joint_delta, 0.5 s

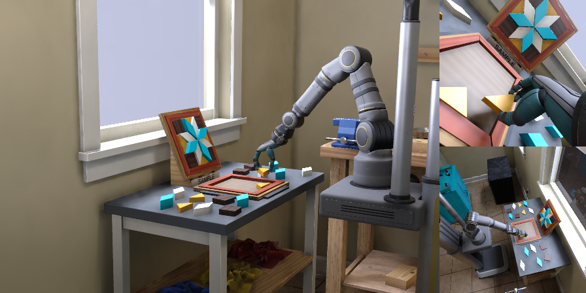R joints 39 19 26 124 -10 3 -3, 487 -80 68, 0 -1 -100, 100 -7 0, 37, tips 13 15 105, 19 68 106, 2 62 105. Torso joints 513. Base. Camera -437 1891 527, 49 -86 -17, -87 -49 1

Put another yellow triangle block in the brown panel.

R590623706411397568405498t500502500i498496500m501502501 B500500500
